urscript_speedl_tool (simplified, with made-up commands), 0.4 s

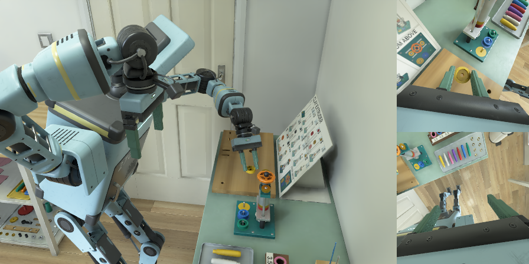R -122 395 630, 0 100 0, -30 0 -95, 110. L 188 804 1049, 14 77 -63, -97 0 -23, 37. Base. Camera 904, -1 52 86, 100 2 0

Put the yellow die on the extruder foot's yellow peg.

right: speedl(in_tool([0.000, 0.000, 0.000, 0.00, 0.00, 0.00]), a=5)
right: rq_move(0)
left: speedl(in_tool([0.128, 0.108, 0.145, -0.05, -0.01, 0.06]), a=5)
left: rq_move(254)
set_base([0.000, 0.000, 0.000])
